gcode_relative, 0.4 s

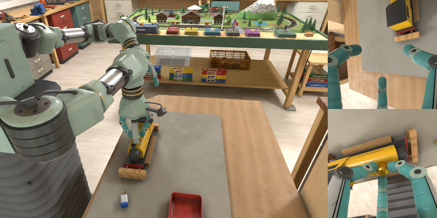R 490 26 109, 0 0 -100, -72 -69 0, 20, tips 0 -18 146, 16 9 146, -15 9 146. L 490 250 180, 49 -49 -72, -87 -36 -34, 83, tips 0 50 147, 43 -25 147, -42 -24 147. Base. Camera 660 -509 574, -13 83 -55, 99 14 -1

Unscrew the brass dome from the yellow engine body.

T1 G91 G1 X0.2 Y-0.5 Z20.3 A0.1 B-0.2 C5.5 S30.1
T1 M100 (thumb) 0.0 -6.0 0.7
T1 M100 (index) 5.2 2.4 0.8
T1 M100 (middle) -6.1 3.2 0.8
T2 G91 G1 X0.0 Y0.0 Z0.0 A0.0 B0.0 C0.0 S83.0
